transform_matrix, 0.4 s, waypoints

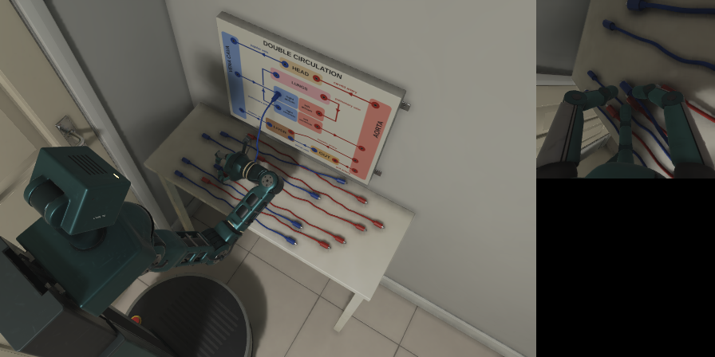R 488 166 40, -2 70 -71, 3 -71 -71, 26, tips 0 -22 152, 18 10 152, -19 11 151. Base. Camera 30 -455 1262, 37 33 -87, 64 -76 -2
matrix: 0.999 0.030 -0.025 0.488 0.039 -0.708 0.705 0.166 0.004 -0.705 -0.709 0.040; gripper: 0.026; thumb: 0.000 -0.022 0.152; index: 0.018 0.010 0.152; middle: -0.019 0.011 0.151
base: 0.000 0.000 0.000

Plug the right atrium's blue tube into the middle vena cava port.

matrix: 1.000 0.024 -0.019 0.487 0.030 -0.708 0.705 0.167 0.004 -0.705 -0.709 0.033; gripper: 0.013; thumb: 0.000 -0.015 0.150; index: 0.010 0.006 0.149; middle: -0.011 0.007 0.150
